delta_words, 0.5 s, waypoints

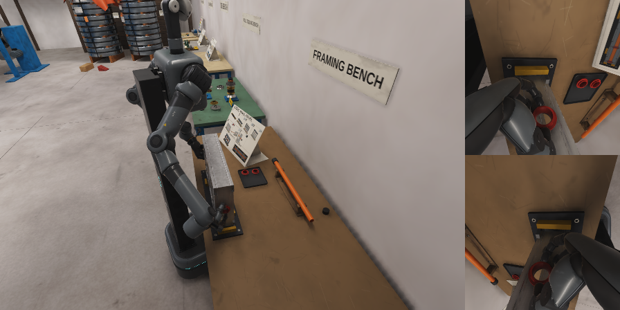R -60 831 755, 50 -5 86, -6 99 10, 24, tips 18 19 108, 26 72 109, 6 45 64, -14 42 57. L -156 830 1195, 82 -4 -58, 2 -99 10, 23, tips 18 -19 108, 26 -73 109, 6 -44 67, -13 -41 60. Base. Camera 984, -2 57 82, 100 3 0

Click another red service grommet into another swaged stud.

R left 2 away 3 ccw 1 close 15t501507498i499493498m500500500r500500500 L near 3 cw 1 close 15t501497499i500504499m500500500r500499500 B500500500
